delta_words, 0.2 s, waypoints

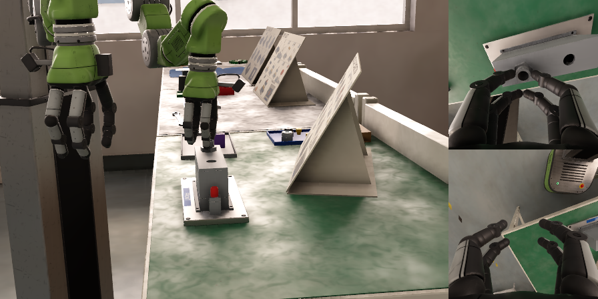R -217 205 873, 0 100 1, 26 -1 96, 52, tips 18 -34 147, 18 34 146, -18 34 147, -18 -33 146. L -59 289 1234, -7 100 1, -17 0 -98, 24, tips 19 20 147, 18 -20 147, -18 -8 143, -18 8 143. Base. Camera 412, -1 24 97, 100 3 0

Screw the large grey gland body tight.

R right 0 close 1i500500501m500500500r500500500 L near 2 ccw 7 open 11t500507500i500493499m500487502r500513502 B500500500
